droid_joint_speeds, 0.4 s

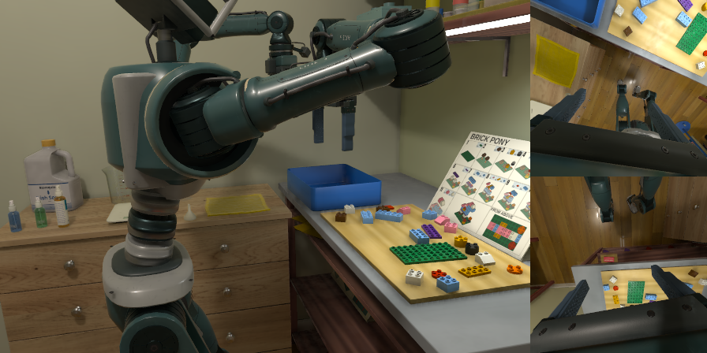R joints 110 37 -84 120 -67 98 -95, 336 -107 333, 0 0 -100, 0 100 0, 110. L joints -20 134 40 108 132 -88 41, 380 259 402, 0 0 -100, 0 -100 0, 110. Torso joints 447. Base. Camera -89 -879 465, 33 92 -23, 94 -34 -4

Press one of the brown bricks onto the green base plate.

[0.00, 0.00, 0.00, 0.00, 0.00, 0.00, 0.00, 0.00, 0.00, 0.00, 0.00, 0.00, 0.00, 0.00, 0.00, 0.00, 0.000, 0.095, 0.052, 0.593]
